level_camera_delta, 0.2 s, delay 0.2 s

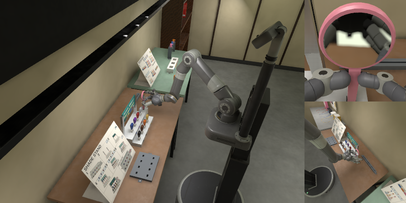R -43 1101 1552, -85 40 34, 36 -4 93, 9, tips 0 -19 158, 30 94 176, 0 13 160, -30 94 177. Base. Camera 2100, 2 58 81, 100 -3 0

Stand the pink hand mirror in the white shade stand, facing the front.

R502510501501497503491t500518489i500500500m500474483r500500499 B500500500
